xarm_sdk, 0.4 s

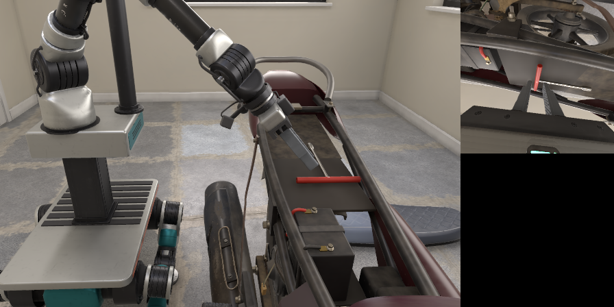R 268 623 784, 1 64 -77, -100 1 0, 30. Camera 988 416 1145, -90 3 -43, 4 100 0
arm.set_servo_cartesian([267.8, 622.9, 783.6, -179.6, 39.6, -90.3])
arm.set_gripper_position(198)

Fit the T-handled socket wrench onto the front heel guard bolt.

arm.set_servo_cartesian([267.9, 625.9, 779.5, -179.7, 40.0, -90.3])
